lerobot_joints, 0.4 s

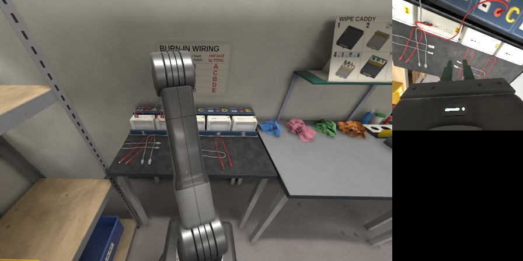R joints -20 40 49 -1 93 -6, 641 142 242, -4 -2 -100, 44 -90 0, 23. Torso joints 368. Base. Head 3 38. Camera -82 5 623, 79 4 -62, 5 -100 0
{"j1.pos": -20.2, "j2.pos": 40.4, "j3.pos": 48.5, "j4.pos": -0.5, "j5.pos": 93.5, "j6.pos": -6.1, "grip.pos": 21, "t1.pos": 368.3, "forward.pos": 0.0, "left.pos": 0.0, "turn_left.pos": 0.0, "pan.pos": 3.0, "tilt.pos": 37.9}

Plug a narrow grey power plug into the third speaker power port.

{"j1.pos": -27.1, "j2.pos": 44.7, "j3.pos": 45.5, "j4.pos": -3.3, "j5.pos": 102.9, "j6.pos": -13.3, "grip.pos": 21, "t1.pos": 368.3, "forward.pos": 0.0, "left.pos": 0.1, "turn_left.pos": 0.0, "pan.pos": 3.0, "tilt.pos": 37.9}
